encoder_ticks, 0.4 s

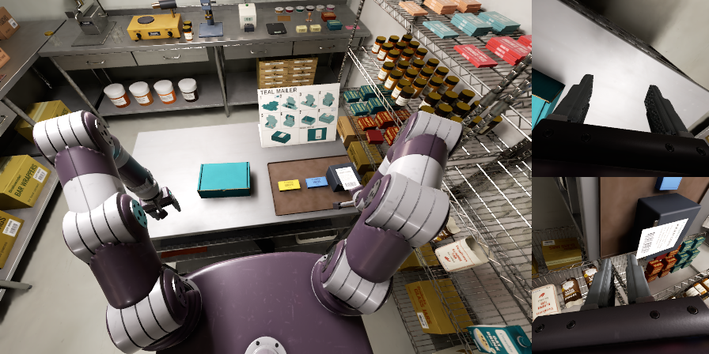R joints 40 33 41 111 -5 -39 42, 364 -427 145, 46 -32 -83, 88 28 38, 20. L joints 20 52 2 112 0 13 -2, 410 314 142, 0 0 -100, -31 95 0, 70. Torso joints 917. Base. Head -8 56. Camera 13 -10 901, 55 -8 -83, -14 -99 0
2503,2426,2514,3310,1994,1600,2529,20,2274,2644,2069,3326,2052,2202,2027,70,917,0,0,2048,1956,2686

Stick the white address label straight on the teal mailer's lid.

2719,2561,2482,3174,1631,1482,2831,20,2273,2645,2069,3326,2050,2202,2029,70,917,0,0,2048,1956,2686
